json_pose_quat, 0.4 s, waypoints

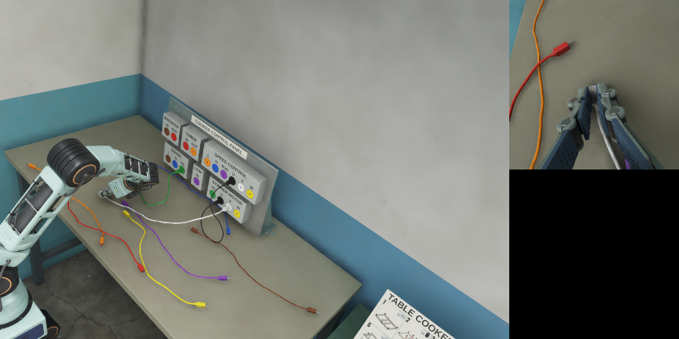R 476 217 25, -11 70 -71, 99 17 1, 10. Base. Camera -176 -845 1072, 68 47 -57, 66 -72 20
{"arm": {"position": [0.476, 0.217, 0.025], "rotation": [0.290, -0.595, -0.706, -0.251], "gripper": 0.010}, "base": [0.000, 0.000, 0.000]}

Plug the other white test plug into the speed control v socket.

{"arm": {"position": [0.481, 0.195, 0.081], "rotation": [0.280, -0.622, -0.683, -0.261], "gripper": 0.000}}
